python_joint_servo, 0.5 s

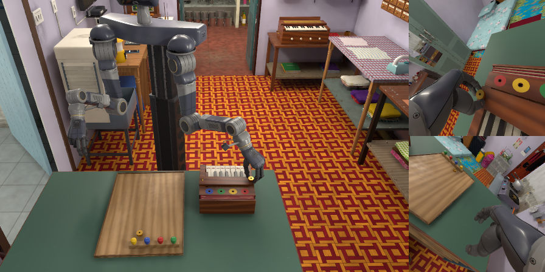R joints -34 10 32 113 12 -89 -26, 439 -118 998, 0 0 -100, 86 50 0, 64, tips 15 7 125, 24 86 125, 6 86 125, -10 40 66, -22 39 59. L joints 64 15 3 93 -3 -71 3, 267 623 937, 0 0 -100, -34 -94 0, 18, tips 17 -30 124, 22 -67 127, 6 -59 124, -10 -41 57, -22 -41 51. Torso joints 709. Base. Camera 1337 857 1890, -76 -32 -56, -39 92 0
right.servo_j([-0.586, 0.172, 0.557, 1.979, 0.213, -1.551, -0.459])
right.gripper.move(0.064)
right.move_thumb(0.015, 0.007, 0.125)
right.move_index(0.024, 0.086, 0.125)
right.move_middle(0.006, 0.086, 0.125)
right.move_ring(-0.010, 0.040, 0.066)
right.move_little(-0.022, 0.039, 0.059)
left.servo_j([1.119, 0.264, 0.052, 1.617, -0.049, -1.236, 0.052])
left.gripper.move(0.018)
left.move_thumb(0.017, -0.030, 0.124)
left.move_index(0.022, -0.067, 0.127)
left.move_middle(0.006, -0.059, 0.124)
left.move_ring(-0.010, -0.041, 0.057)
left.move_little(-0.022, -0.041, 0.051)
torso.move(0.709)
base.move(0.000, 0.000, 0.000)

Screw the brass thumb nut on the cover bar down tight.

right.servo_j([-0.586, 0.171, 0.557, 1.981, 0.213, -1.552, -0.458])
right.move_thumb(0.015, 0.008, 0.125)
right.move_ring(-0.010, 0.040, 0.065)
right.move_little(-0.021, 0.039, 0.059)
left.servo_j([1.119, 0.262, 0.052, 1.619, -0.057, -1.237, 0.060])
left.gripper.move(0.003)
left.move_thumb(0.016, -0.043, 0.120)
left.move_index(0.023, -0.056, 0.124)
left.move_middle(0.006, -0.057, 0.123)
left.move_ring(-0.011, -0.043, 0.055)
left.move_little(-0.022, -0.042, 0.051)
base.move(0.000, 0.000, -0.001)
